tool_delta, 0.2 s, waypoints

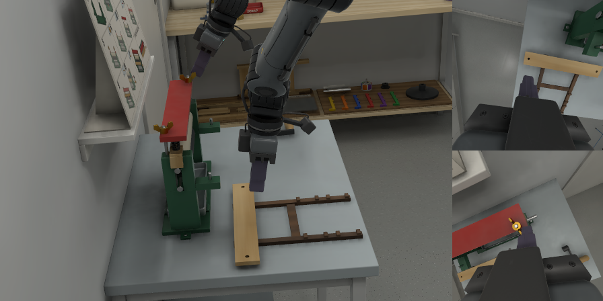R -126 612 1699, -49 87 12, 22 -1 97, 0. L 2 694 1226, -18 98 0, -1 0 100, 0. Base. Camera 1648, -4 45 89, 100 9 0

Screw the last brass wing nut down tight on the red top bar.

R494495498501500500501 L500499500 B500500500
